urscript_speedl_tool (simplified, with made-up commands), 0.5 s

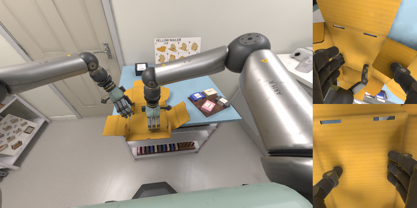R -18 531 357, 0 100 -1, 10 -1 -99, 79, tips 0 -49 145, 23 47 147, 0 47 147, -23 48 147. L -155 470 403, 51 84 -19, -8 26 96, 90, tips 0 55 145, 23 -52 147, 0 -53 147, -23 -53 147. Base. Head -6 47. Camera 551, 0 73 68, 100 0 0

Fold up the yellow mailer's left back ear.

right: speedl(in_tool([0.001, 0.000, 0.000, 0.00, 0.00, 0.00]), a=5)
right: rq_move(125)
right: set_thumb([0.000, 0.000, 0.000])
right: set_index([0.000, 0.000, 0.000])
right: set_middle([0.000, 0.000, 0.000])
right: set_ring([0.000, -0.003, -0.001])
left: speedl(in_tool([-0.036, 0.036, 0.080, -0.05, 0.16, 0.02]), a=5)
left: rq_move(70)
left: set_thumb([0.000, 0.005, -0.002])
left: set_index([0.000, -0.006, 0.000])
left: set_middle([0.000, -0.004, 0.000])
left: set_ring([0.000, -0.004, 0.000])
set_base([0.000, 0.000, 0.000])
set_head([0.00, 0.00])
